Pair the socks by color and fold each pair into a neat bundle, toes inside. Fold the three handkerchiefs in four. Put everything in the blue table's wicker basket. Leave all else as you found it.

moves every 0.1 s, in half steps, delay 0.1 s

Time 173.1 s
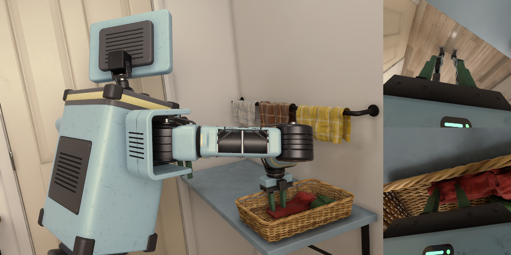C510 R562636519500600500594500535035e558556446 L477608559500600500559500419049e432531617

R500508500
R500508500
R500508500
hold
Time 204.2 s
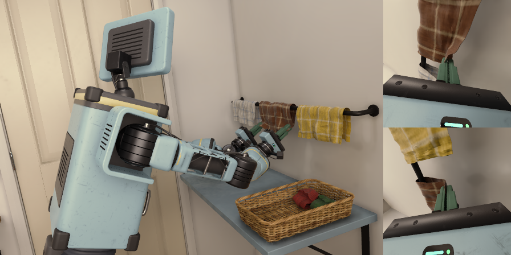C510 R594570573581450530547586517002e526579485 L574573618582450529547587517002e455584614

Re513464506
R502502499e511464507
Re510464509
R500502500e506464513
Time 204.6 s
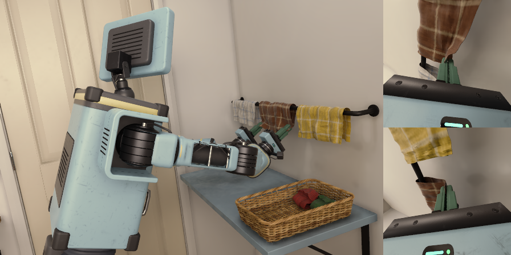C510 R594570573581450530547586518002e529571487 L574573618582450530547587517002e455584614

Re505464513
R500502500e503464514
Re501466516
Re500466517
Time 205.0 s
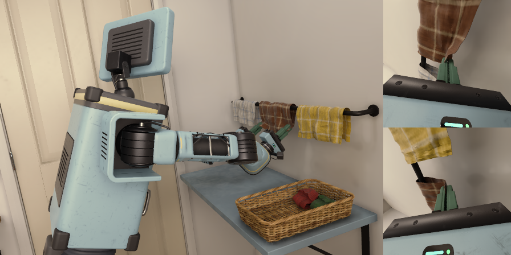C510 R594570573581449530547586518002e530563490 L574573618582450529547587517002e455584614

R500502500e496466520
Re495468521
Re493470522
R502502499499502503500e493470522 L500500500
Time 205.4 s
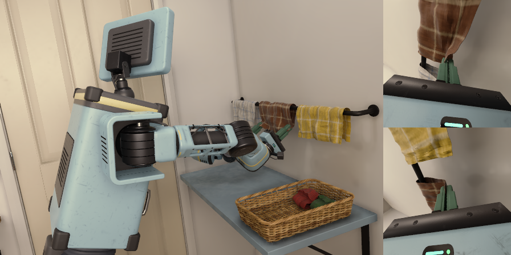C510 R594570573581449530547586518002e528556495 L574573618582450529547587517002e455584614

R497494497496502508500e500462506 L498490501498500505500e493492515
R490484495494500515500 L494480500496500512500
R485472493493500522500 L486468496492498520500
R477466489490502527500 L480462492490498527500
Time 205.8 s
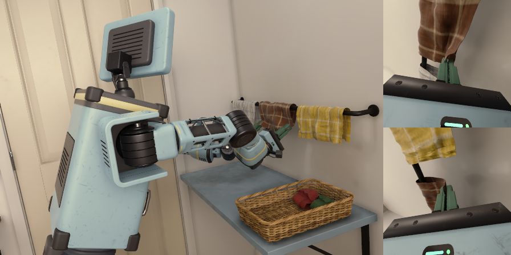C510 R593567572585457531541590515002e531546492 L573570618585456531541590515002e452582619

R472464486489500529500 L475460490488500527500
R469468485489500529500 L473462490488500527500
R467474484491500529500e505438466 L473468488489500529500e480452539
R464478483491500529500 L469474485489500529500
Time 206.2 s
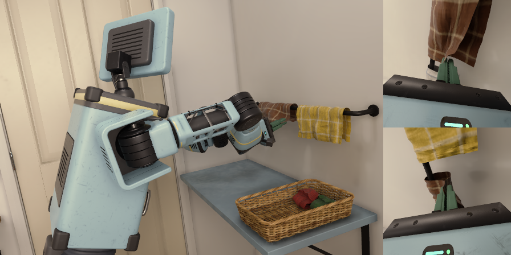C510 R586560569592479533520598507002e534531484 L568561616591477534521597507002e446575628

R462480482489500529500 L465482485489500529500
R459486480489500529500 L463488485489500529500
R457488479489500529500 L460488482489500529500
R454490476489500529500e498462471 L456490477489500529500
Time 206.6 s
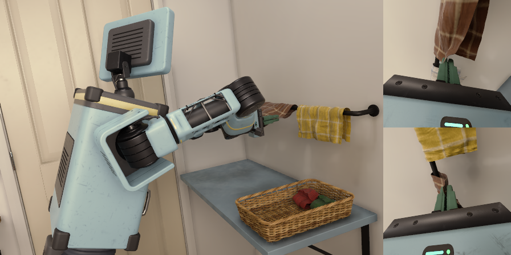C510 R578556565594502534498600500002e534521476 L560557612594501534499600500002e442565633

R445494475489500529500e495460472 L449492475489500529500e494478508
R443490469489502529500e495464472 L444492473489500529500e489456517
R443494469489502529500e495470472 L441498472488500532500
R443494469491500529500e495472472 L441494472489500529500
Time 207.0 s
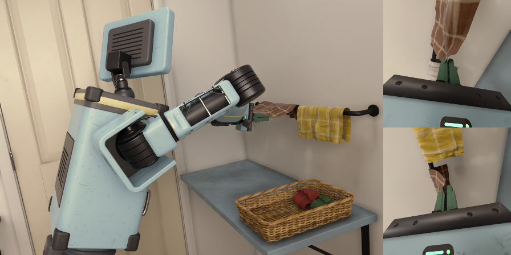C510 R566554559591525533476597491002e533513470 L548555606591524533477597492002e440556637

R442500467489500529500e494476477 L441500470489500529500
R440500468489500529500 L438500469487500530500
R439506466489500529500 L438506469487500530500
R439512466489500529500 L438514469489498529500
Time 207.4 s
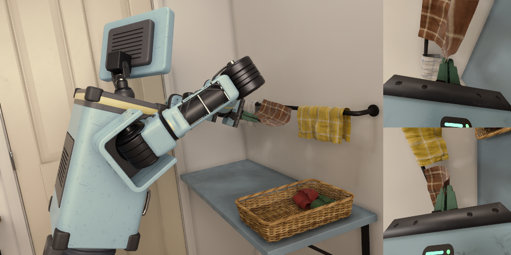C510 R553554552583547531456588484002e532509464 L534555599583546530456589484002e439550638

R439520464489502529500 L440522468489498529500
R438530462489502529500e499494485 L439530464489500529500
R436538463489500529500 L436538463489500529500
R436540461489500529500 L434540464489500529500
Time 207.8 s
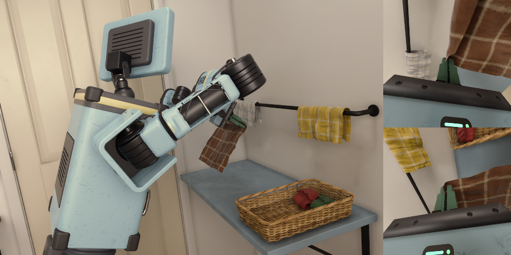C510 R539560544570566526438575477002e532509461 L520561592571566526438575478002e439549638

R436540461489500529500 L436540463488500532500e507498495
R434540462490500531500 L436542463488500532500e502486499
R434538462490502531500 L434540464489500529500e500478500
R434536462489502529500 L433536466489498529500e500476500
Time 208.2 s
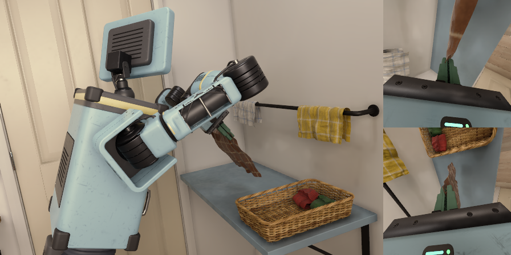C510 R524568535553582520423557472002e534511459 L506570584554582519423557473002e440547638

R438532467490500527500 L436534469490498527500e498474501
R443528471491500524500 L443530471491500524500e500486500
R455524475492500520500 L456524477492500520500e502500499
R469518483494500515500 L469518483494500515500e500494500
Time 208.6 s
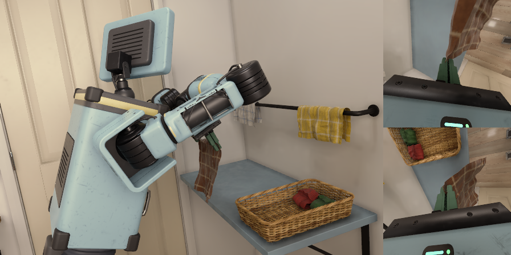C510 R511575528537592514413539469002e535514458 L492577577537592514414540469002e440544637

R482510491496500508500 L484510491497500510500e500490500
L495502498
hold
hold
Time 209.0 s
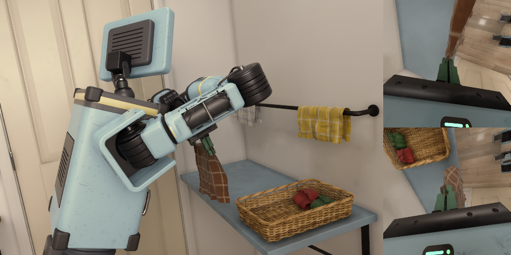C510 R508577527532594512412534468002e535515458 L489578575532594512412534468002e440542637

hold
hold
hold
hold
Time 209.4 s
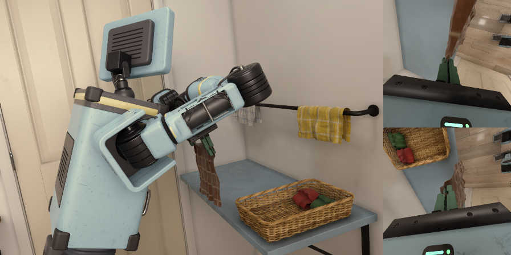C510 R508577527532594512412535468002e535515459 L489578575532594512412534468002e440542637

hold
hold
hold
hold
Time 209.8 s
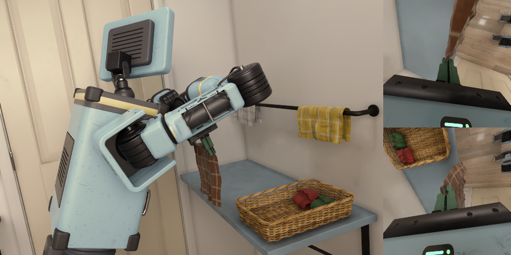C510 R508577527532594512412535468002e535515459 L489578575532594512412534468002e440542637

hold
hold
hold
hold
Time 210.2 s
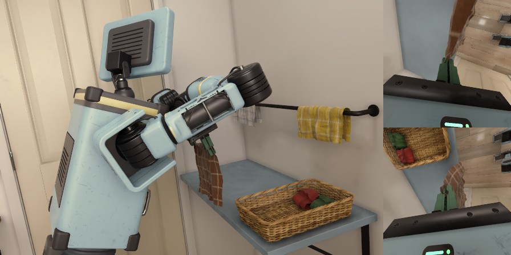C510 R508577527532594512412535468002e535515459 L489578575532594512412534468002e440542637

hold
hold
hold
hold
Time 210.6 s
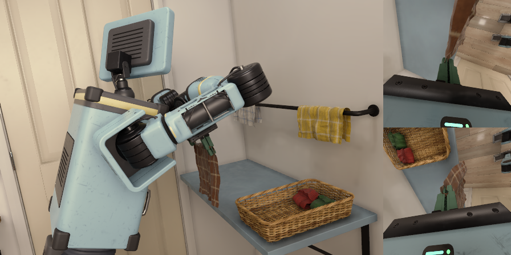C510 R508577527532594512412535468002e535515459 L489578575532594512412534468002e440542637

hold
hold
hold
hold
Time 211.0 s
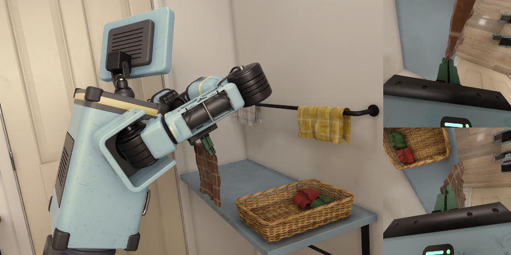C510 R508577527532594512412535468002e535515459 L489578575532594512412534468002e440542637

hold
hold
hold
hold
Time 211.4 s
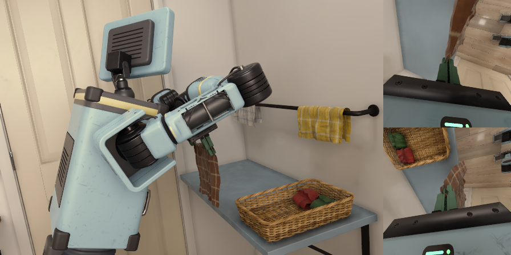C510 R508577527532594512412535468002e535515459 L489578575532594512412534468002e440542637

hold
hold
hold
hold
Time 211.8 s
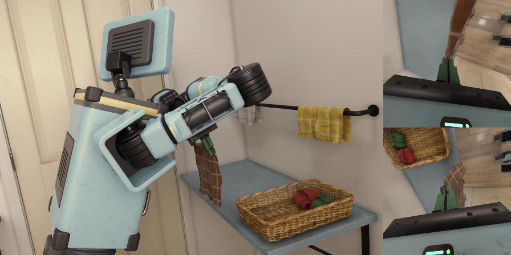C510 R508577527532594512412535468002e535515459 L489578575532594512412534468002e440542637

hold
hold
hold
R499516498 L500516500
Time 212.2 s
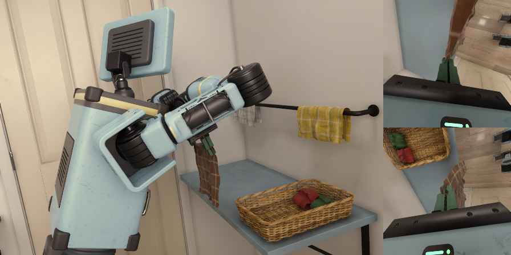C510 R508577527532594512412535468002e535515459 L489578575532594512412534468002e440542637

R501532497 L501532502
R502548499 L501548502
R502558499501498502500 L501558502
R504564499 L503564503
